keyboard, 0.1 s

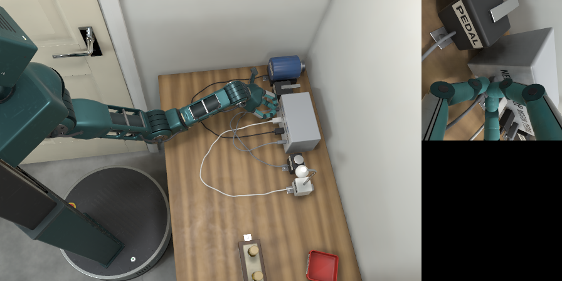R 255 1194 626, 79 62 -2, 41 -54 -74, 1, tips 0 -12 151, 1 1 145, -12 7 151. Base. Camera 1255, 3 92 38, 100 -3 0

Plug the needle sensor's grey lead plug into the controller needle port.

> a3 z16 B 0 0 -0.1
